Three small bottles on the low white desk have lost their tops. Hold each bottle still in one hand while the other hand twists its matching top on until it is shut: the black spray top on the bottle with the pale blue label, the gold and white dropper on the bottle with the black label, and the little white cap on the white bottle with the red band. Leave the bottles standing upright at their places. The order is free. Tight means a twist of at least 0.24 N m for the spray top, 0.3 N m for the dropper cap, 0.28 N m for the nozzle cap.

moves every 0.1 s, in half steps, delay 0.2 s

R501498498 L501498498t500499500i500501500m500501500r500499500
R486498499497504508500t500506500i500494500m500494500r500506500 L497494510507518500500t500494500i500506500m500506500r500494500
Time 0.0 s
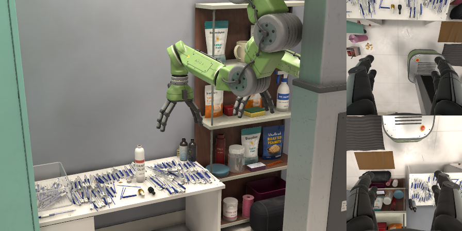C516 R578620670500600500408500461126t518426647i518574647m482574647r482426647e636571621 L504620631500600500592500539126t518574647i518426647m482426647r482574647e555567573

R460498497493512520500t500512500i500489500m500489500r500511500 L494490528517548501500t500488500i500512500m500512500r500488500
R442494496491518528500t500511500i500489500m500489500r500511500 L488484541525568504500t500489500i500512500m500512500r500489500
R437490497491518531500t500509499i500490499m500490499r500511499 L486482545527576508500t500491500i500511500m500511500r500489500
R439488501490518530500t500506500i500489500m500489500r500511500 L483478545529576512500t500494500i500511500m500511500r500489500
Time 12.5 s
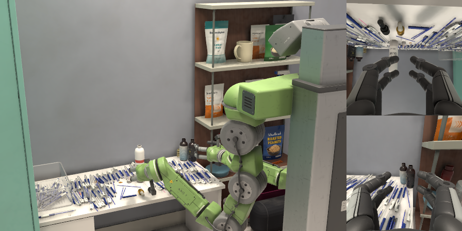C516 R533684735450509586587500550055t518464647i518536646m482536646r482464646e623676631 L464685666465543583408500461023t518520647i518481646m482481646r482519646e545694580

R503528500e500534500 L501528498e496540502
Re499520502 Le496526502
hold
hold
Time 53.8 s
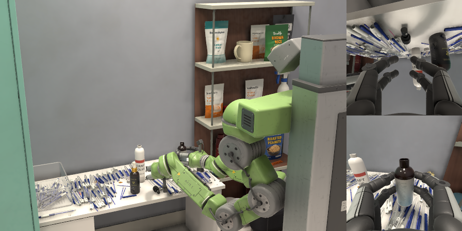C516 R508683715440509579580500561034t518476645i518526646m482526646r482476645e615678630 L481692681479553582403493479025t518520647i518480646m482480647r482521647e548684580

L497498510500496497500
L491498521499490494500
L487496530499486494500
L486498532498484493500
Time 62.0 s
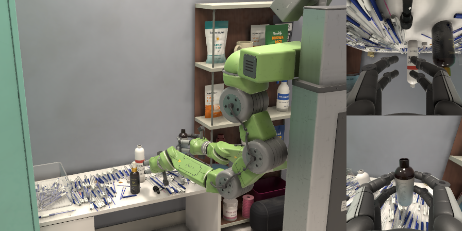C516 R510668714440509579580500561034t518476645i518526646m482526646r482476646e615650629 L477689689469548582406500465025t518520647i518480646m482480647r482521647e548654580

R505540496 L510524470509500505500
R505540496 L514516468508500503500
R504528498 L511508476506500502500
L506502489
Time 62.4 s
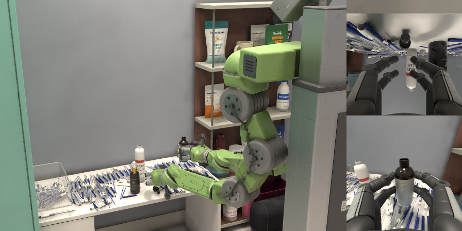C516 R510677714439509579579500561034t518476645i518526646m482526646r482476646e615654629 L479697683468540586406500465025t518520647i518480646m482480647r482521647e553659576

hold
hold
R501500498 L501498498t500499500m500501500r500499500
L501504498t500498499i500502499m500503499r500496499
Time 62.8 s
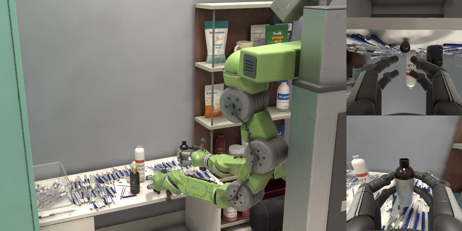C516 R511681714439509579579500561034t518476645i518526646m482526646r482476646e615655629 L480698680467538587406500465025t518520647i518480646m482480647r482521647e555660573

L501512496t500494498i500508498m500509497r500491497
L501516496t500499500i500501500m500502500r500498500
L502514497t500501501i500499501m500498501r500502501
L502512497
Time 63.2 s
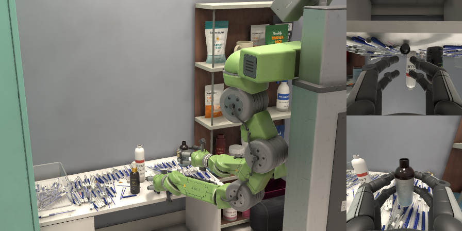C516 R511681713439509579579500561034t518476645i518526646m482526646r482476646e615655629 L480699680468538587406500465022t518519646i518481646m482482646r482518646e555660573

L501510498
L501510498
L503508500
L501508498
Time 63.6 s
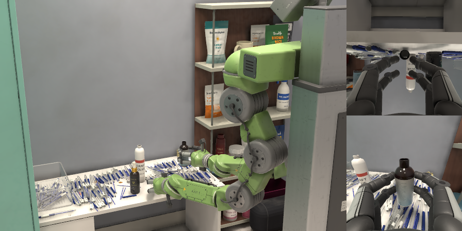C516 R511681713439509579579500561034t518476645i518526646m482526646r482476646e615655629 L480703679467538587406500465021t518519647i518481646m482482647r482518647e555661573

L500506500
hold
hold
hold
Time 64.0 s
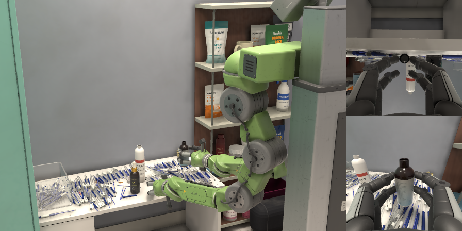C516 R511681713439509579579500561034t518476645i518526646m482526646r482476646e615655629 L480705679467538587406500465021t518519647i518481646m482482647r482519647e555662574

Lt500497500i500502500m500503500r500497500
Lt500495500i500504500m500505500r500495500
Lt500495500i500505500m500505500r500495500
Lt500495500i500505500m500505500r500495500
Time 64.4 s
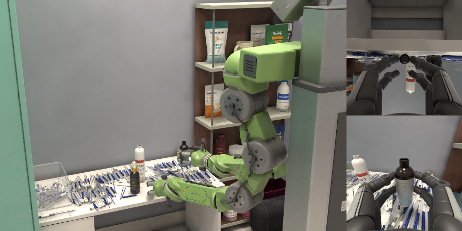C516 R511681713439509579579500561034t518476645i518526646m482526646r482476646e615655629 L480705679467538587406500465021t518518647i518482646m482482647r482518647e555662574

Lt500495500i500505500m500505500r500495500
Lt500500499i500499500m500505500r500495500
Lm500505500r500495500
Lt500501499i500500499m500505500r500495500
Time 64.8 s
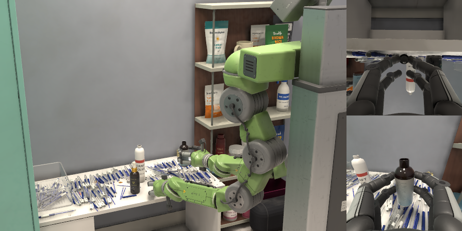C516 R511681713439509579579500561034t518476645i518526646m482526646r482476646e615655629 L480705679467538587406500465012t518513647i518485647m482488647r482512647e555662574

Li500502499m500503500r500497500
Lt500487495i500520492m500517491r500483491
Lt500474487i500537479m500533477r500467477
Lt500467479i500545467m500542464r500458464
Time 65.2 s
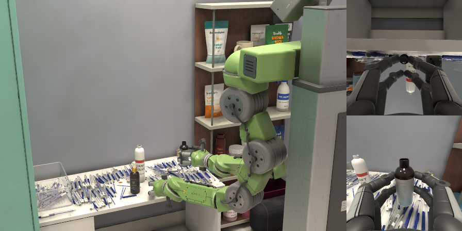C516 R511681713439509579579500561034t518476645i518526646m482526646r482476646e615655629 L480705679467538587406500465014t518514646i518484647m482493647r482507647e555662574

Lm500541466r500459466
Li500546466
Lt500471482i500547465
hold
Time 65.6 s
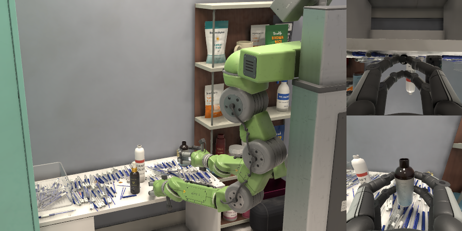C516 R511681713439509579579500561034t518476645i518526646m482526646r482476646e615655629 L480705679467538587406500465008t518510645i518486646m482496645r482505645e555662574

hold
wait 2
L501494498
L501490498
L502484501
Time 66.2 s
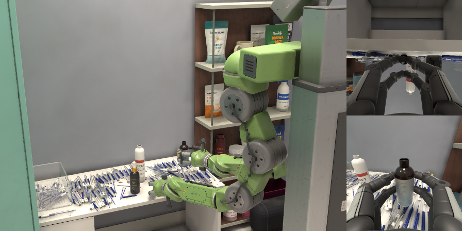C516 R511681713439509579579500561034t518476645i518526646m482526646r482476646e615655629 L480705679467538587406500465008t518510644i518486646m482496645r482505645e555662574

L500480503
L501472506
L501468508
L500464510
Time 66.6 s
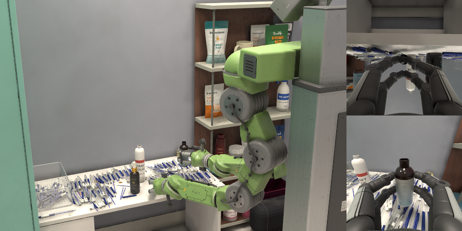C516 R511681713439509579579500561034t518476645i518526646m482526646r482476646e615655629 L480703680467538587406500465008t518510645i518486646m482496645r482505645e555661573

L500466510
L501476506
hold
hold
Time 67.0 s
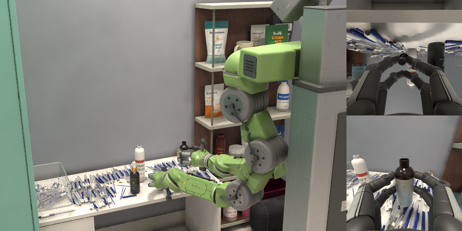C516 R511681713439509579579500561034t518476645i518526646m482526646r482476646e615655629 L480696682467538587406500465006t518509644i518487646m482496645r482505645e555659574

hold
L495476504505498476500
L491454508508496450500
L488442509507494438500e468468528
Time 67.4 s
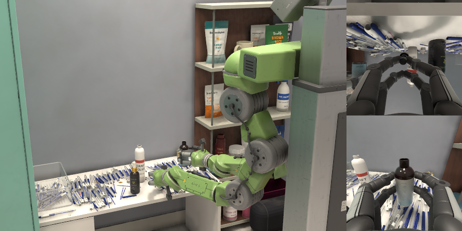C516 R511681713439509579579500561034t518476645i518526646m482526646r482476646e615655629 L480695682468538587406501465006t518509644i518488646m482496645r482505645e555659574

L491446508505494438500
L488446509501492440500
L490450507496490439500
L490448507493486440500
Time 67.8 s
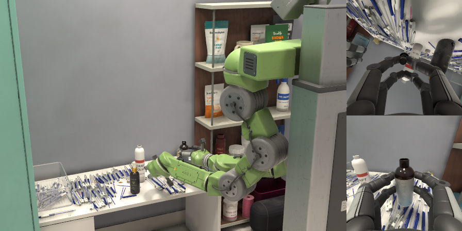C516 R511681713439509579579500561034t518476645i518526646m482526646r482476646e614654630 L478684684482544588417541462006t518509644i518488646m482496645r482505645e550654578

L489450504492484441500t500472484
L489450501488482443500
L489450501487482445500
L490454497483478447500
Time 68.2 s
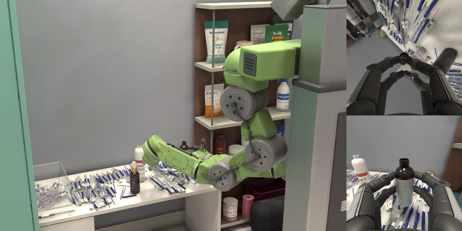C516 R511681713439509579579500561034t518476645i518526646m482526646r482476646e614654630 L476675685494553584445569452006t518509645i518488646m482496645r482505645e542648584

R501498498 L489454494482476448500
R498498493502496501500 L489454491481474450500
R494498485502494501500 L489456489479472451500
R487500475500492500500 L490458487477468455500e466468524
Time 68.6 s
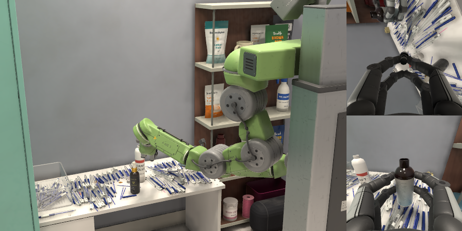C516 R511681713439509579579500561034t518476645i518526646m482526646r482476646e614654629 L474666684503564577482576438006t518510645i518488646m482496645r482505645e534639590

R477500465500492500500 L491460485474466458500e467476523
R472502458500492500500 L492464484473464459500e470480522
R468502453500490500500 L493464482474462462500e473476522
R468502453500490500500i500453472m500453472r500544476 L495468481474460465500e477476520
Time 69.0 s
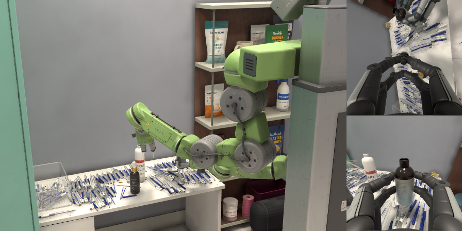C516 R507682708435509575576500566034t518476645i518526646m482526646r482476646e615655628 L472658681508574567520565426006t518510645i518488646m482496645r482505645e527632594

R467502454500490500500 L497470480473456466500e481478518
R466504456502490501500 L500474480473454469500e485476519
R464506458500490500500 L502476481472452474500e489476517
R464512458500490500500e490498497 L505480481473452476500e492484517
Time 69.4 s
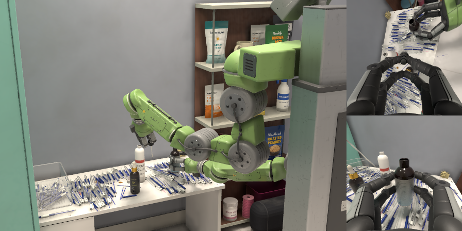C516 R500683698430509571571500570034t518476645i518526645m482526645r482476645e613655627 L470653677510583555555541428006t518510645i518488646m482496645r482505645e523627598

R460510457500488500500 L508484483473450479500
R462518458501488498500 L511490486475446483500
R461516462501488498500 L511488486475444486500
R466520466500488500500 L514492485477444490500
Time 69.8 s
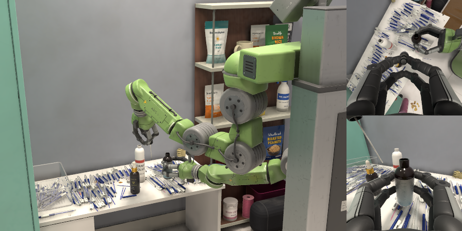C516 R491686689425509565565499576034t518476645i518526645m482526645r482476645e609656626 L471650673507591541583518447006t518510645i518488646m482496645r482505645e521623601

R468522470500488500500 L515494487478442493500
R471526478 L519498489481440495500
R473528482 L517500491481438498500
R478526486 L517502491484438501500
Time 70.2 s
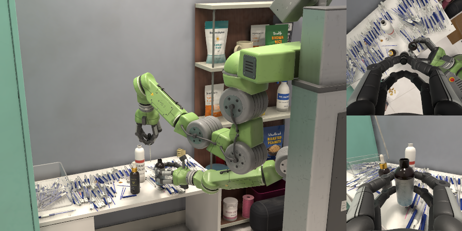C516 R484690682420509559559499580034t518476645i518526645m482526645r482476645e604656626 L473648670499596528598506482006t518510645i518488646m482496645r482505645e525618602

R486524489 L518502493488442503500
R494520495 L514500495492462504500
R498514496e479484504 L507498498496484502500e493528515
R501506498
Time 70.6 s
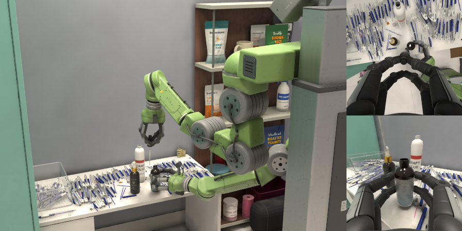C516 R480696680420508559559499581034t518476645i518526645m482526645r482476645e596654626 L476649668489598516597507523006t518510645i518488646m482496645r482505645e528619604

R500504500
R502500501
hold
hold
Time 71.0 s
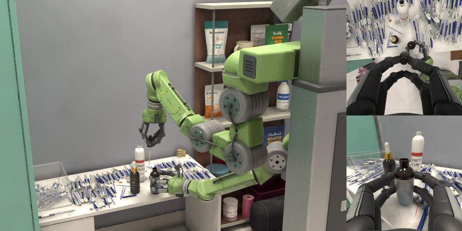C516 R479698680420509559559499581034t518476645i518526645m482526645r482476645e593652627 L476649668488598514596508526006t518510645i518488646m482496645r482505645e528623606

hold
L507502513500500497500
L514506528498500493500
L516508535498502493500
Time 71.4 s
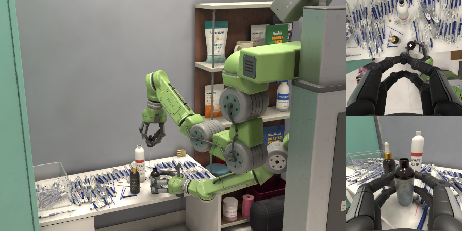C516 R479698680420509559559499581034t518476645i518526645m482526645r482476645e593652627 L476649668488598514596508526006t518510645i518488646m482496645r482505645e528622606

L512508530498500493500
L511512519
L509510512500500500500
L505506506
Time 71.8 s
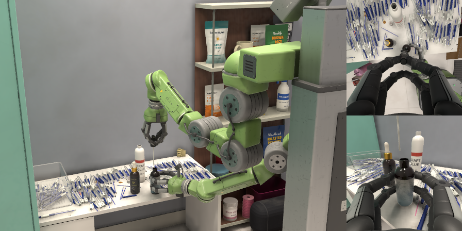C516 R479698680420509559559499581034t518476645i518526645m482526645r482476645e593652627 L479651674494599512597503526006t518510645i518488646m482496645r482505645e526620610

hold
L501498498
hold
L501500498
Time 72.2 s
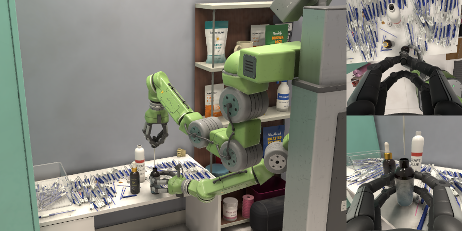C516 R479698680420509559559499581034t518476645i518526645m482526645r482476645e593652627 L480653676493599512597503525006t518510645i518488646m482496645r482505645e526621611

L501504498
L502510497
L502512497
L502514497
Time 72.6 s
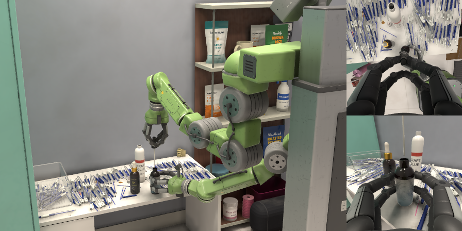C516 R479698680420509559559499581034t518476645i518526645m482526645r482476645e593652627 L480653675493599512597504525006t518510645i518488646m482496645r482505645e527621611

L501522498
L501530498
L500534500503500500500
L503540500
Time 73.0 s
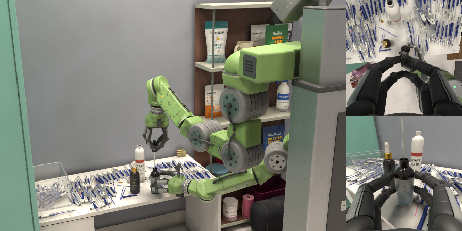C516 R480698680420509559559499581034t518476645i518526645m482526645r482476645e593652627 L480658675493599512597503525006t518510645i518488646m482496645r482505645e527624610

L500540500
L502540501502500501500e502530497
Re500502500 L500536500t500472483i500545465e502532497
L503534500
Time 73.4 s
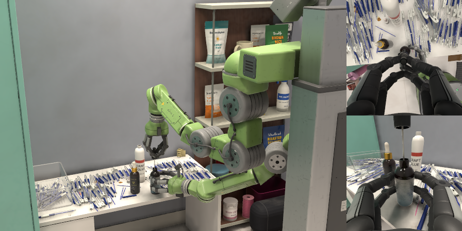C516 R479698680420509559559499581034t518476645i518526645m482526645r482476645e593652627 L479666675494599513597503525006t518510645i518488646m482496645r482505645e528629609

L501530498
Rt500533484i500453474m500453474r500547473 L501528498
L501522498
L503516500
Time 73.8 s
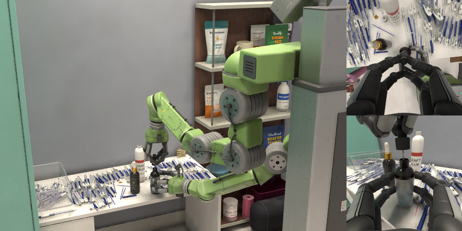C516 R480698680420509559559499581034t518476645i518526645m482526645r482476645e594652627 L480673675493599514597503525006t518510645i518488646m482496645r482505645e528634608

L503508500
hold
hold
L502498501
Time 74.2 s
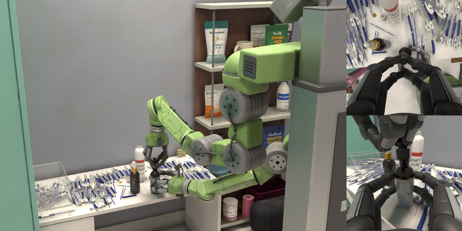C516 R479698680420509559559499581034t519476645i518526645m482526645r482476645e594652627 L480677675493599514597503525006t518510645i518488646m482496645r482505645e529636607

L503500502
L505502504500494500500
L504504501500488500500
L504504501500478500500
L507506500500470500500
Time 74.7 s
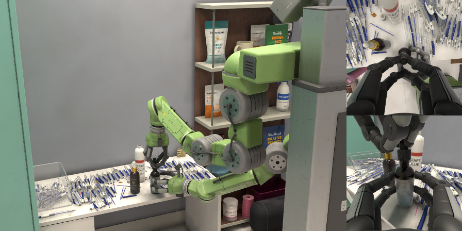C516 R479698680420509559559499581034t519476645i518526645m482526645r482476645e594652627 L480677676493599514596503528006t518510645i518488646m482496645r482505645e529636608

L509508502500464500500
L509512502500462500500
L508514503498460499500
L508516503498460499500
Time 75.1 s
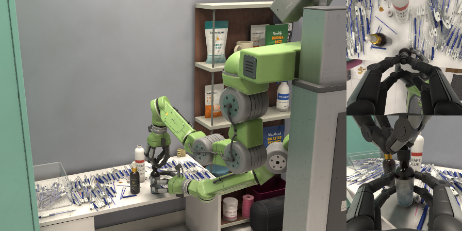C516 R480698680420509559559499581034t519476645i518526645m482526645r482476645e594652627 L481677676490599513588503548006t518510645i518488646m482496645r482505645e530636608

L508518503498464499500
L509520502498470499500
L506520499496482499500t501474485i500545464
L504518498
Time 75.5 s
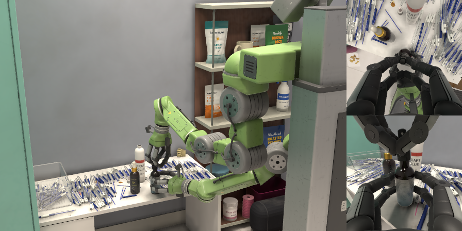C516 R480698680420509559559499581034t519476645i518526646m482526645r482476645e593652627 L481677677487599511574502567005t518509644i518487646m482496645r482505645e531635608

hold
hold
L500504497500514500500
L496504495500534500500
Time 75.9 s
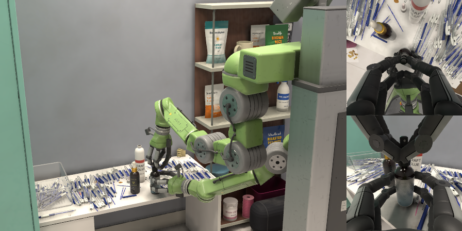C516 R479698680420509559559499581034t519476645i518526646m482526645r482476645e594652627 L482680677487599508569503572006t519510645i518488646m482496645r482505645e531635609

L493506492498558499500
Re500498500 L490506490498578499500e486518495
Re500496500 L485506491498596499500e481518498
Re500496500 L483506492500606500500e475512503
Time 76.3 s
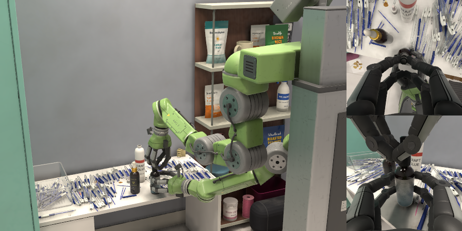C516 R479698680420509559559499581034t519476645i518526646m482526645r482476645e593652627 L481680677489599511583503556006t519510645i518488645m482496645r482505645e531636608

Re500496500 L481506495500610500500e470504510
Re500496500 L483506499498610499500e467500517
L482506504498610499500
R501498498 L482504507499610502500
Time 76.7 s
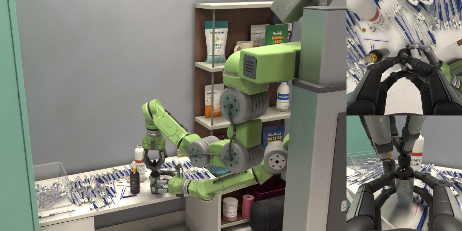C516 R480698680420509559559499581034t519476645i518526646m482526645r482476645e593651627 L478680676500599516598503480006t519510645i518488645m482496645r482505645e526638608

L485506509499610502500
L489506511499608502500
L492506514500602500500
L496504512500592500500
